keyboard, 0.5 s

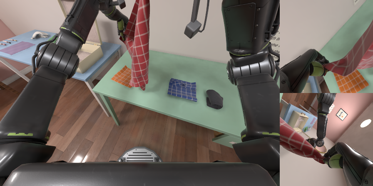R 12 -3 397, -10 4 99, -99 0 -10, 0, tips 16 48 123, 21 56 127, 4 51 126, -13 47 122, -27 49 110. L -88 230 583, 0 100 2, -56 2 -83, 0, tips 15 -43 125, 23 -54 127, 4 -49 125, -13 -47 122, -27 -49 110. Base. Head 0 52. Camera 720, 0 79 61, 100 0 0

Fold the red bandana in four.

R> a19 f8 s16 i6 q8 j1 L> a39 r37 w20 i9 e8 j11
